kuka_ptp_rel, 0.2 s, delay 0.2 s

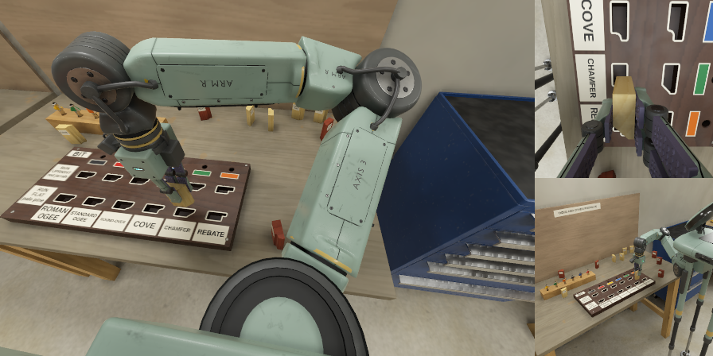R joints 24 111 -64 128 -58 96 19, 444 240 118, 1 0 -100, 100 2 1, 18. Torso joints 607. Base. Head 9 52. Camera 230 12 470, 62 9 -78, 15 -99 0

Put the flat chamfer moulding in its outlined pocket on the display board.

PTP_REL {A1 -0.01, A2 -0.43, A3 -0.66, A4 0.61, A5 -0.69, A6 -0.44, A7 0.27}
GRIP(0.0)
SET_torso({t1 1.9})
